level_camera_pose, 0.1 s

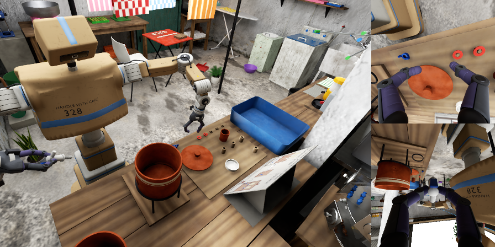R -420 576 439, 46 62 63, -79 -5 62, 14, tips 0 -15 145, 0 15 146. L 111 815 877, -14 99 -9, 88 16 44, 56, tips 0 43 144, 0 -30 132. Base. Camera 907, 6 65 76, 100 -9 0
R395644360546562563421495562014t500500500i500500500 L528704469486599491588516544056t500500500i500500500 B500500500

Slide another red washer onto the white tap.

R399642359554547570416528546000t500525486i500462476 L531704472489599492598512515048t500490488i500502499
